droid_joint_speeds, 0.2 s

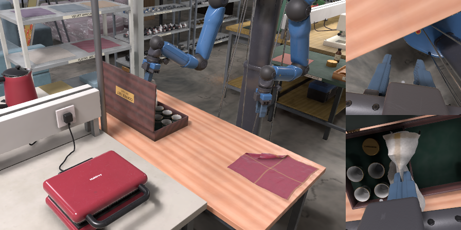R joints 24 9 115 0 -109 -14, 481 -393 224, 25 -11 -96, -18 -98 6, 3. L joints -14 -30 135 0 -105 -31, 241 176 132, 0 1 -100, -71 -70 -1, 40. Torso joints 798. Base. Camera 1754 646 927, -73 -49 -48, -58 82 3

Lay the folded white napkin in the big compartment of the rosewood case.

[0.24, 0.33, -0.70, 0.02, -0.15, -0.24, 1.00, -0.02, 0.01, 0.00, 0.00, -0.01, 0.01, 0.57, 0.000, 0.000, 0.000, 0.00]
